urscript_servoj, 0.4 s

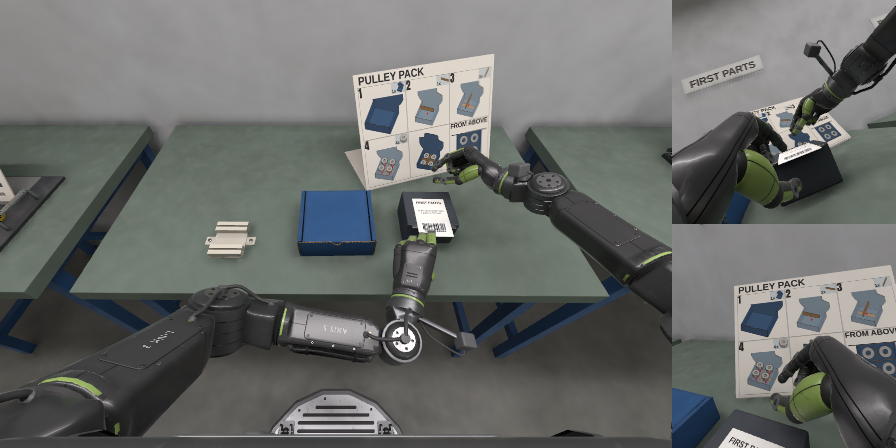R joints 47 53 -56 74 139 -25 -29, 620 -252 120, 23 77 -60, 94 0 35, 6, tips 15 31 124, 16 62 125, 7 44 74, -10 40 66, -22 39 59. L joints 42 -2 -99 88 -54 -77 111, 429 -202 80, 74 -43 -52, -57 1 -82, 24, tips 15 -19 124, 15 -74 125, 6 -43 74, -10 -40 66, -21 -39 59. Torso joints 438. Base. Head 0 52. Camera 98 -3 580, 62 0 -78, 0 -100 0
servoj([0.8197, 0.9275, -0.9755, 1.2843, 2.4333, -0.4350, -0.5102]) # right
rq_move(238) # right
set_thumb([0.015, 0.031, 0.124]) # right
set_index([0.016, 0.062, 0.125]) # right
set_middle([0.007, 0.044, 0.074]) # right
set_ring([-0.010, 0.040, 0.066]) # right
set_little([-0.022, 0.039, 0.059]) # right
servoj([0.7416, -0.0423, -1.7358, 1.5293, -0.9367, -1.3491, 1.9417]) # left
rq_move(190) # left
set_thumb([0.015, -0.019, 0.124]) # left
set_index([0.015, -0.074, 0.125]) # left
set_middle([0.006, -0.043, 0.074]) # left
set_ring([-0.010, -0.040, 0.066]) # left
set_little([-0.021, -0.039, 0.059]) # left
set_torso([0.438])
set_base([0.000, 0.000, 0.0000])
set_head([-0.0001, 0.8999])

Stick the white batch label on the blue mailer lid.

servoj([0.8210, 0.9284, -0.9767, 1.2851, 2.4327, -0.4351, -0.5085]) # right
rq_move(237) # right
set_thumb([0.015, 0.031, 0.125]) # right
set_index([0.015, 0.062, 0.125]) # right
set_middle([0.006, 0.044, 0.074]) # right
set_little([-0.021, 0.039, 0.060]) # right
servoj([0.7043, -0.0674, -1.6570, 1.4567, -0.9737, -1.2609, 1.9312]) # left
rq_move(210) # left
set_thumb([0.015, -0.024, 0.124]) # left
set_index([0.015, -0.069, 0.125]) # left
set_middle([0.006, -0.044, 0.074]) # left
set_ring([-0.010, -0.041, 0.065]) # left
set_base([0.000, 0.000, 0.0001])
